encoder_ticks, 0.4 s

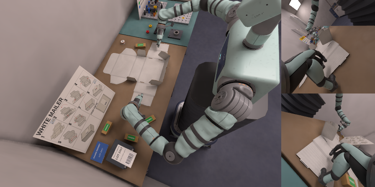R joints 44 63 -53 74 147 -77 -73, 473 -297 23, 6 16 -99, -6 99 16, 30, tips 13 10 91, 13 68 92, 5 37 62. L joints 31 51 -32 91 120 -77 -48, 451 207 22, 7 -16 -98, -3 99 -16, 30, tips 13 -10 91, 13 -68 92, 5 -36 63. Torso joints 305. Base. Camera 228 515 896, 25 -38 -89, -93 -34 -12
2550,2762,1448,2888,3718,1167,1212,30,13,10,91,13,68,92,5,37,62,2398,2627,1683,3079,3408,1175,1498,30,13,-10,91,13,-68,92,5,-36,63,305,0,0,2048

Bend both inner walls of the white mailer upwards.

2553,2755,1428,2849,3735,1161,1186,29,13,10,90,13,69,92,5,37,63,2404,2601,1669,3062,3387,1184,1498,29,13,-11,90,13,-68,92,5,-37,63,307,0,0,2048
